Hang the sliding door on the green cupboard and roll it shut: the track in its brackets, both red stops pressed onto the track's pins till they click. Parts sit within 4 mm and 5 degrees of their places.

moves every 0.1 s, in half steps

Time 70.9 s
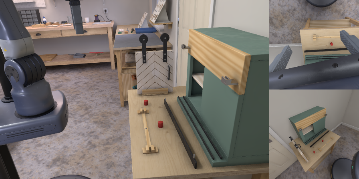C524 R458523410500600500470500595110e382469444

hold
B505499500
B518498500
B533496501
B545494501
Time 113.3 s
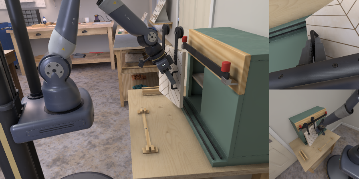C524 R541592462547588499500501600008e460476452

R518516414504530500500
R522520420503524499500
R524520430503520499500
R524518441503514499500
R521514455503510497500
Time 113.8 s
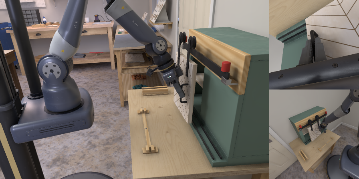C524 R547598442546588489520502598008e469480446

R516510466505508498500
R510506476505504498500
R506502485503502497500
R502498494
R500496500
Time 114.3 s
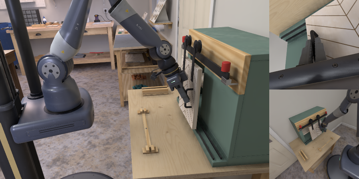C524 R550600437545588487523502597008e472482444

R497496503506500496500
hold
R497494503506500496500
hold
R497496501506500496500
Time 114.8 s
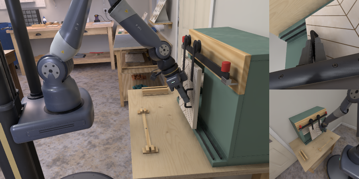C524 R550600437547588488523501597008e472482443

hold
hold
R500496504
R504496506
R510498506506500496500
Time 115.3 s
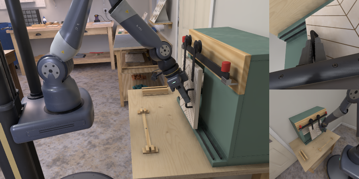C524 R552600437547587488523500597008e473482443

R515500506
R517500507
R518498508
R516498504506500496500
R512500503
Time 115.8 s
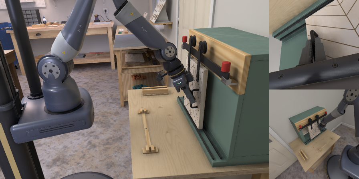C524 R557602438548587489523499597008e476485444

R506504502
R500508504
R497506503
R495504502
hold
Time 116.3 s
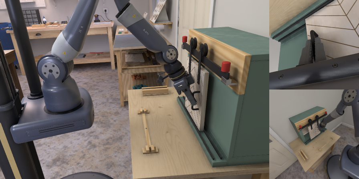C524 R558604438548587489523499597008e479486444

hold
R497500503
R496500505503500497509
R496500509
R494500519
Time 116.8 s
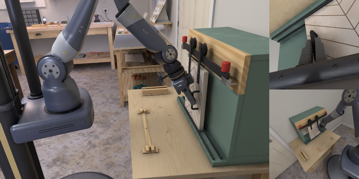C524 R558604439549587490524498597009e478486444

R494500530
R494500541
R494500552
R494500556
R495500554
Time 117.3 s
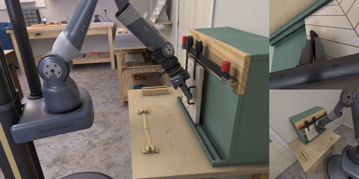C524 R557604452549587490524498597009e478486450

R495502548
R496502537
R495500528
R497502518
R498502510
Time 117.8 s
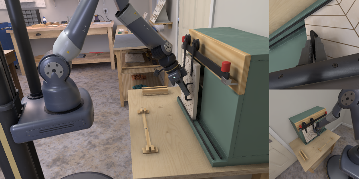C524 R556604460549586490524498597009e478487455

hold
hold
hold
R499506497497500503511
hold
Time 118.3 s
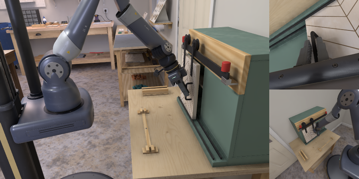C524 R556605460548587488524500597019e478487456

hold
hold
R498494499
R494486500
R484474502
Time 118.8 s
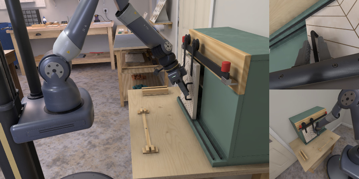C524 R555603461548587488524500597020e477487456

R475462503
R464454504
R449454503
R441458502
R439464501
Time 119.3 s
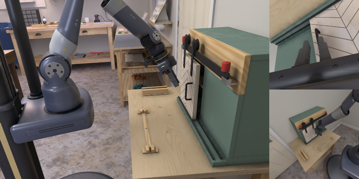C524 R543591462548587489524500597020e464478454

R448474500
R463482500
R480490501
hold
hold
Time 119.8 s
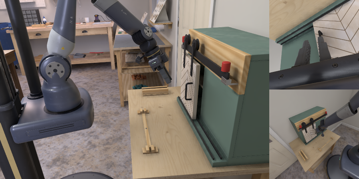C524 R536588462548587488524500597020e455474453

hold
hold
hold
hold
hold
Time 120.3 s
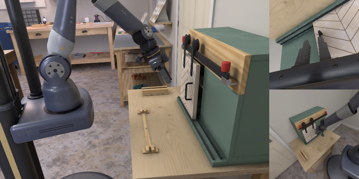C524 R536588462548587488524500597020e455474453

hold
hold
hold
hold
hold
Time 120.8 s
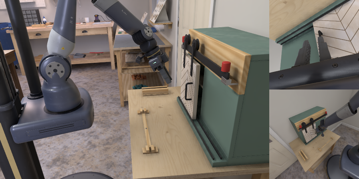C524 R536588462548587488524500597020e455474453

done
